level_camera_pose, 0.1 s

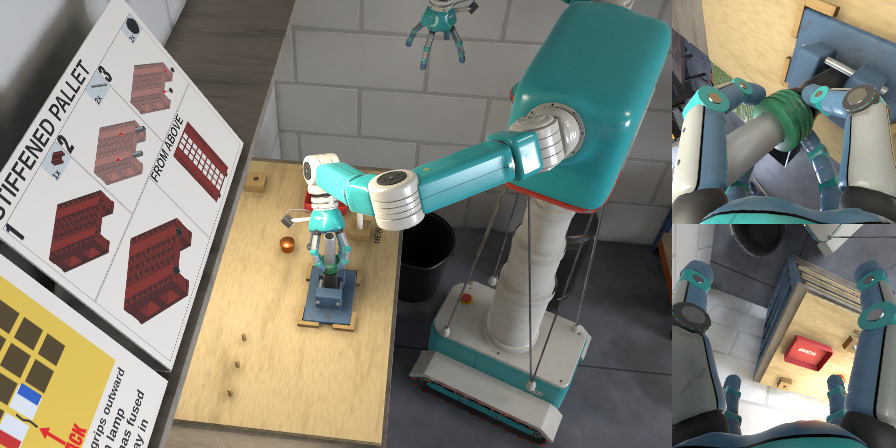R 247 1027 1506, 0 100 0, -49 0 -87, 126, tips 0 -73 123, 72 0 123, 0 72 123, -72 0 123. L -17 1244 995, 8 77 -63, -79 44 43, 43, tips 0 28 122, 28 0 122, 0 -28 122, -28 0 122. Base. Camera 1388, 0 74 67, 100 0 0
R562757626500600500451500413126t500500500i500500500m500500500r500500500 L496811499508577437421544543043t500500500i500500500m500500500r500500500 B500500500

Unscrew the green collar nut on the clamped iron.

R562757627 L496811500533578446410543508028t500493498i488500495m500512496r512500496
